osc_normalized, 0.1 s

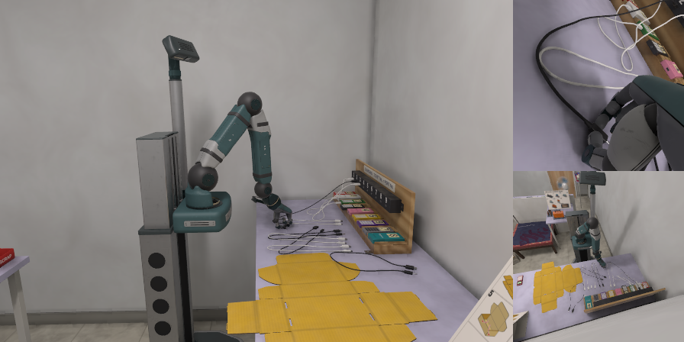R 379 207 -2, 2 -4 -100, 82 57 0, 0, tips 18 35 106, 19 56 108, 6 44 67. Base. Camera 285 -1303 580, -2 98 -20, 100 1 -3

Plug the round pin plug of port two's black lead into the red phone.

[0.013, 0.028, 0.090, -0.012, -0.012, 0.033, 0.99, 0.000, 0.000, 0.000, 0.000, 0.000, 0.000, 0.000, 0.000, -0.010, 0.000, 0.000, 0.000]
